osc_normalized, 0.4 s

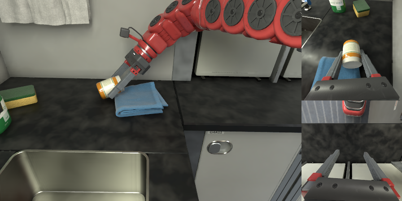R 617 5 177, 0 0 -100, 0 100 0, 80. L 577 570 32, -31 65 -70, 90 43 0, 51. Camera 58 408 324, 85 6 -53, 9 -100 3

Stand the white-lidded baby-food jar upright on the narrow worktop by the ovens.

[0.001, 0.003, -0.001, 0.000, 0.000, 0.000, -1.00, 0.078, -0.239, 0.287, -0.209, -0.077, -0.080, -0.02]
